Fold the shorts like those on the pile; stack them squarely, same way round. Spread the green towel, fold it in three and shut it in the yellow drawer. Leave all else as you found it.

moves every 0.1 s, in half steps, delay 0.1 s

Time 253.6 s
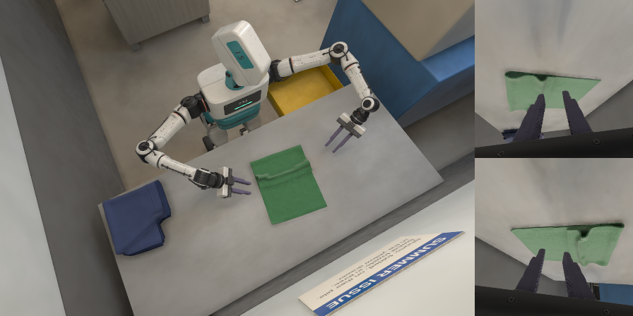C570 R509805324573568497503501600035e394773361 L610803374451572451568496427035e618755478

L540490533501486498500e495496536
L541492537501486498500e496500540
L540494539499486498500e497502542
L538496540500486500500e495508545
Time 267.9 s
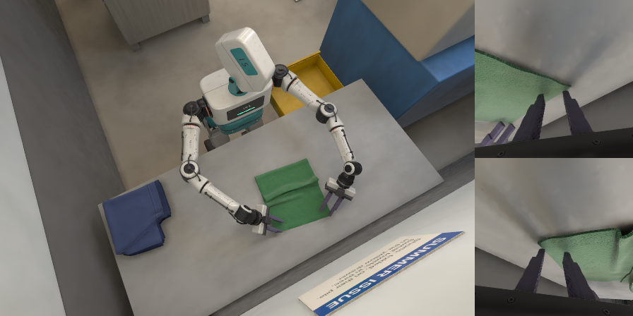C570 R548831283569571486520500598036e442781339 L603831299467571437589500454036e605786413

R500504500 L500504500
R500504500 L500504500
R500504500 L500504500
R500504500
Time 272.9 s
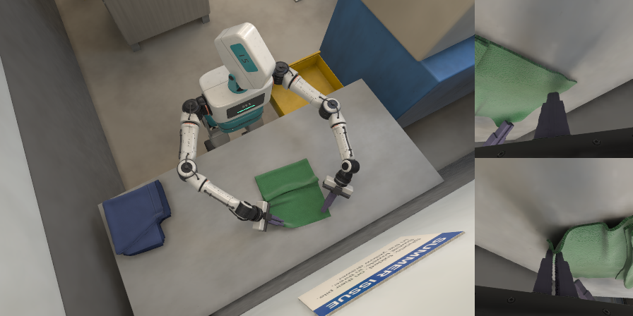C570 R548829286569571486520500598006e440776339 L599828300467571437589500454000e608782417

L501500498500500500540
L501502498500500500540
L501502498500500500540
L501500498500500500540
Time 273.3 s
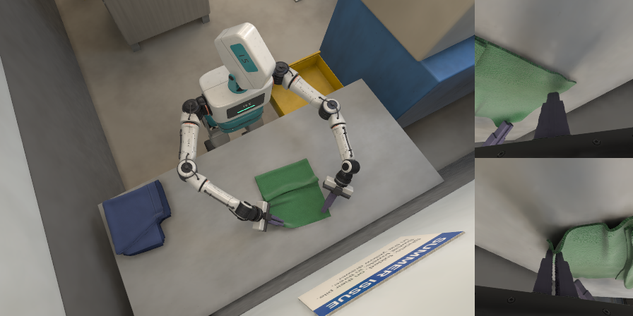C570 R548829286569571486520500598006e440776339 L600829300467571437589500454008e607782416

L501500496500500500531
hold
L501502498
L501504498
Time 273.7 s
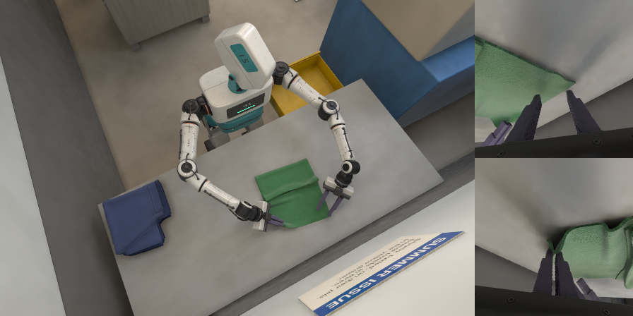C570 R548829286569571486520500598006e440776339 L600829299467571437589500454050e606782415

L501510498
L501516498
hold
hold
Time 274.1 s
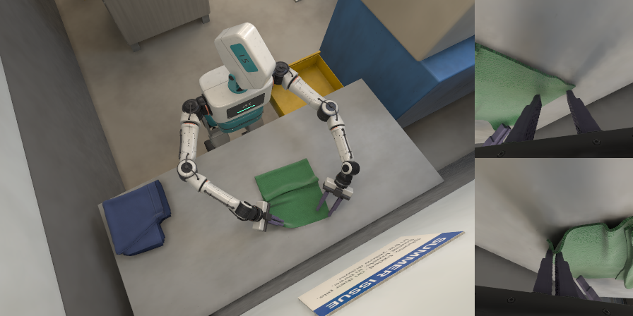C570 R548829286569571486520500598006e440776339 L600831299467571437589500454050e606783415

hold
L500500500
hold
L500502500
L500504500
L500506500
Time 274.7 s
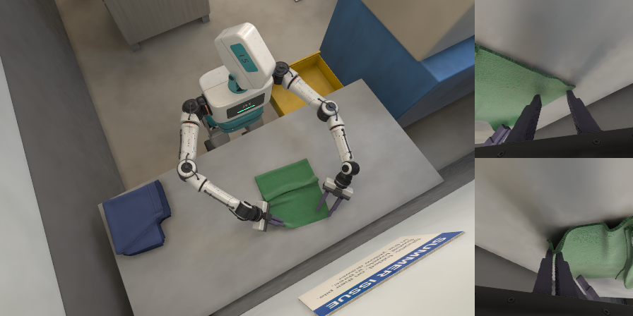C570 R548829286569571486520500598006e440776339 L600831299468571437589500454050e606783415

hold
L500504500
hold
L500504500
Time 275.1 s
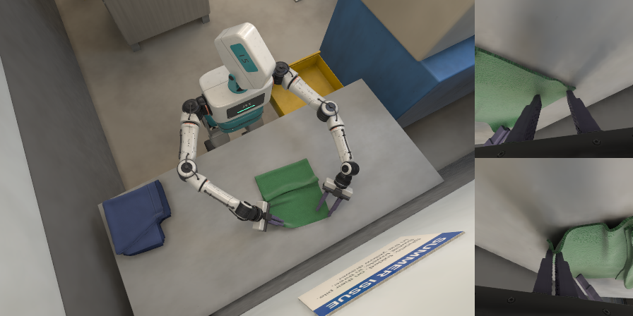C570 R548829286569571486520500598006e440776339 L600832299468571437589500454050e606784415

hold
L500504500
L500504500
L500504500
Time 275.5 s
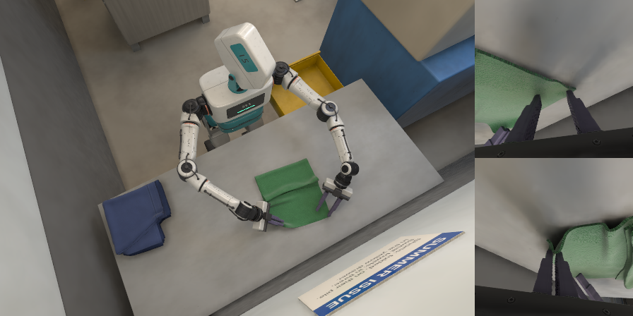C570 R548829286569571486520500598006e440776339 L600833299467571437589500454050e606784415

L500506500
hold
hold
L500506500
L500508500
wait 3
L499508502502500499494
L497508503
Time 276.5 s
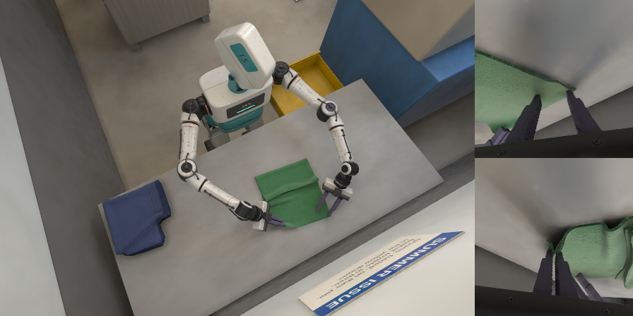C570 R548829286569571486520500598006e440776339 L600833299467570437589500454050e606784415

L497508503502500499490
L497506503
L497508503502500499494
L495508503
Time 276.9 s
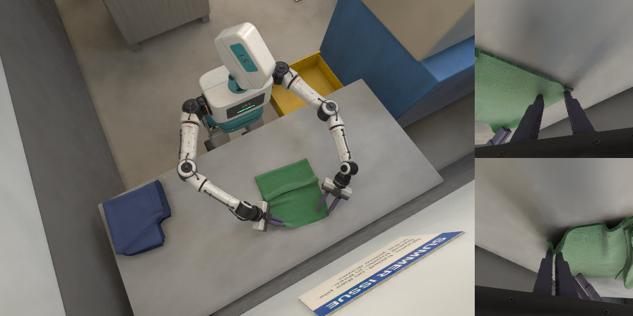C570 R548829286569571486520500598006e440776339 L599833299468570437589500454034e606784415

L497508503500500500495
L497506503
L497508503502500499495
L495508503
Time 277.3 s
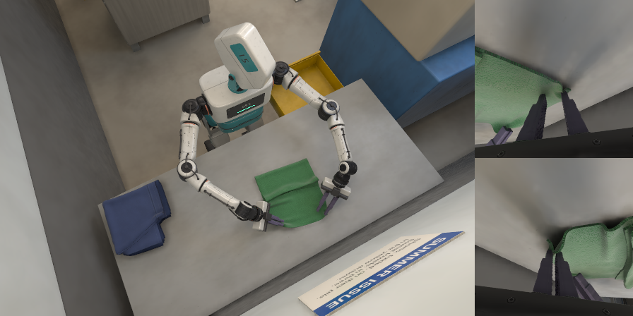C570 R548829286569571486520500598006e440776339 L599833300468570436589500454024e607784417

L495508503502500499495
L495508503
L497508503502502499494
L495506503
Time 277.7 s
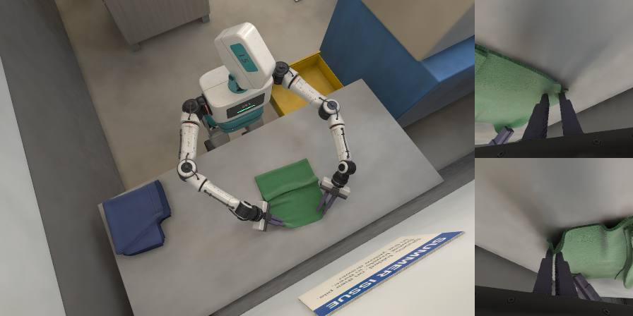C570 R548829286569571486520500598006e440776339 L598833300468570437589499454014e608784417

L495506503502500501493
L495506505502500499493
L495508505
hold
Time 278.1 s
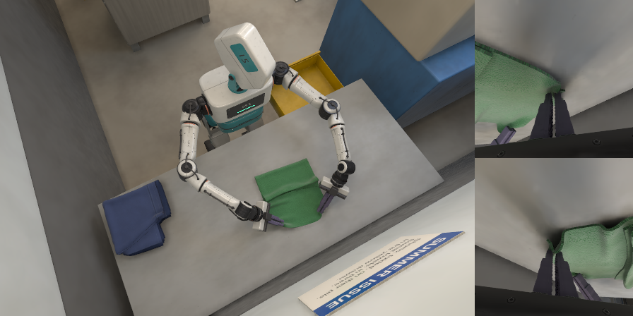C570 R548829286569571486520500598006e440776339 L597833301468570437589499454005e608784418

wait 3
L499510502
hold
L499510502502500501500
hold
hold
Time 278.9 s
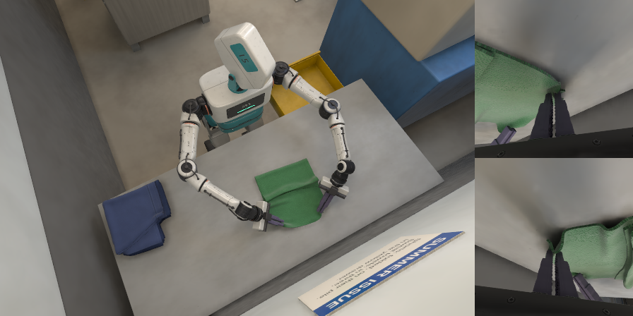C570 R548829286569571486520500598006e440776339 L596833301467570437589500454005e609784418

R500496500 L499504502
R500484500e500482500 L499492502e498482499
R499466498e500464500 L500472500e498464499
R500452500e500456500 L500454500e500456500
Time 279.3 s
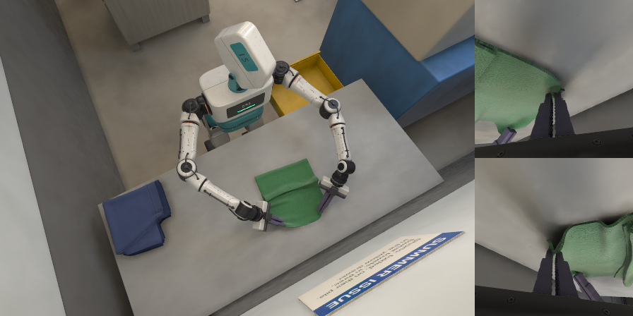C570 R548827286569571486520500598006e440775339 L596832301467571437589500454005e609783418

R500454500e500460500 L500454500e500460500
R502456499e500460500 L500454500e500460500
R500462500e500458500 L500460500e500458500
R500476500e500466500 L500476500e500466500
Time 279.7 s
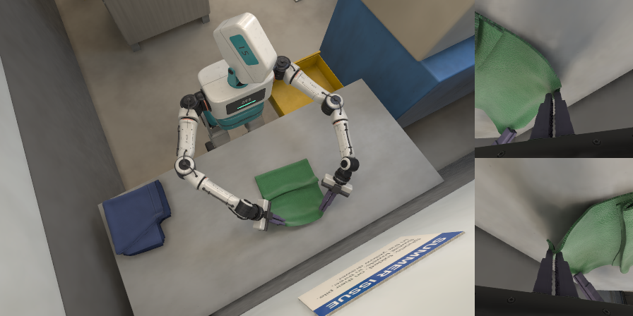C570 R549816286569571486520500598006e440766339 L596821301467571437589500454005e609774418

R500490500
hold
L500500500
hold
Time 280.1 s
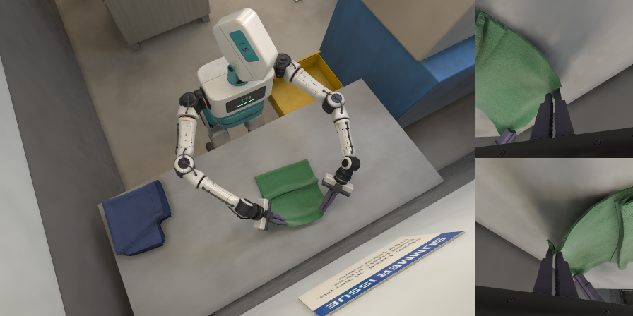C570 R548814286569571486520500598006e440761339 L596819301467571437589500454005e609770418

hold
hold
R500490500498498499500 L501488502498502499500
R499476502496496499500 L499474504495502497500
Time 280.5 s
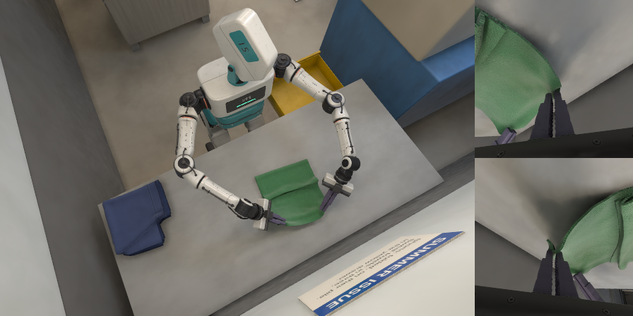C570 R548814286569571486520500598006e440761339 L596819301467571437589500454005e609769418

R499460504493496498500 L498458507493504496500
R500450506493494496500 L496446509493506496500
R498440509491490496500 L496434509491508496500
R499430511488490495500 L497428511490510494500
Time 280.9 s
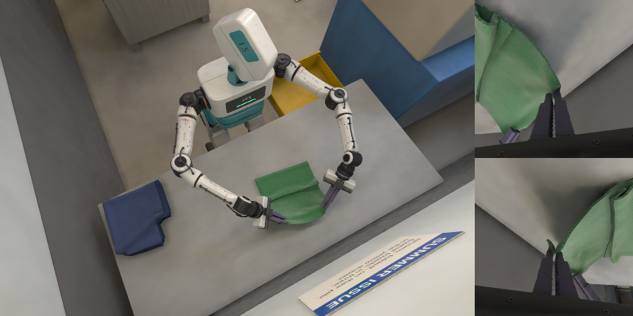C570 R548805287571568485515505599006e438759339 L596809303467568435587495451005e611766421

R499428513488490495500 L497424511490510492500
R499428511488490495500 L495422512488510493500
R499428511488488495500e489472505 L495422512488510495500e511470518
R499428511488488495500 L497422513488508495500
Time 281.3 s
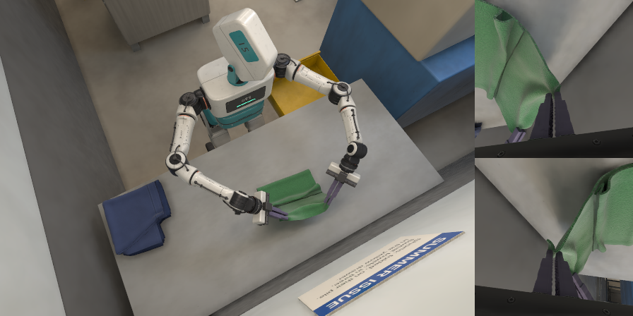C570 R548789290575564485508514599006e435754340 L595792305466564432583486445005e614761425

R499428511488490495500 L495422514490508494500
R499428511488490495500 L495424512490510494500
R499428511488488495500 L497424511488510493500
R499428511488488495500 L497424513488510493500
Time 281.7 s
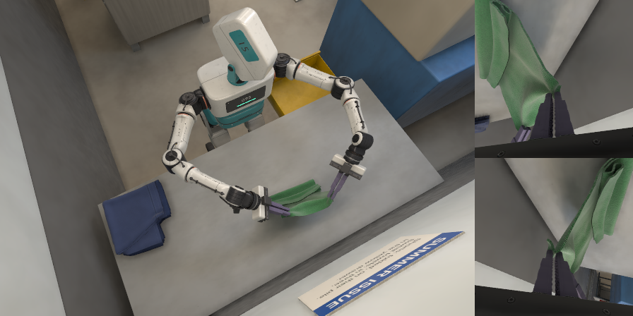C570 R548775292578561485502521598006e433749341 L594777308464561429579479442005e616755428

R499428511488490493500 L495422512486508493500
R498424507485492492500e494476508 L494422510486508493500e501474510
R497422505483492492500 L496422507483508492500e501474510
R497420505481492491500 L498420507481508493500e501480510
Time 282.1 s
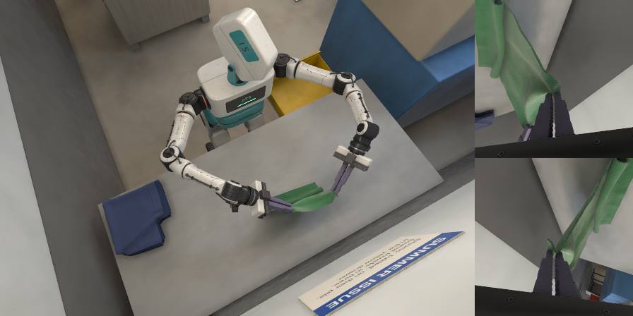C570 R547757294583554486495533594006e432745342 L593758310463555425573467440005e616750430

R499422504480494489500 L498420509480508493500e502480514
R497422505482494488500 L496420509479508491500e501482510
R498420507483492490500 L496420509481506491500
R498418507481492491500 L496422507481506493500
